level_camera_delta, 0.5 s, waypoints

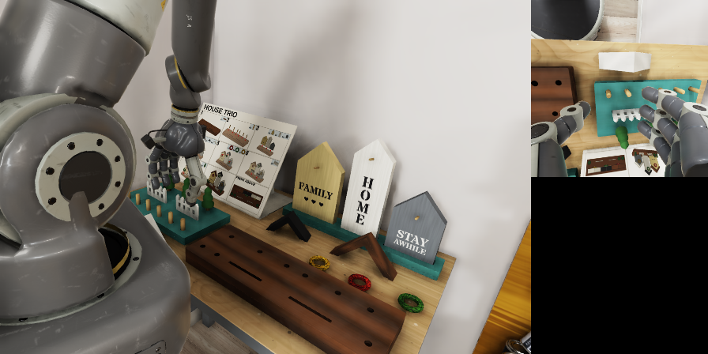R -192 347 748, -14 99 9, -76 -16 63, 76, tips 0 -57 176, 30 42 178, 0 42 178, -30 42 178. Base. Camera 492, 3 38 93, 100 -8 0

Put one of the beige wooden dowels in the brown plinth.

R515559499503496501464t500521500i500484500m500484500r500484500 B499500500
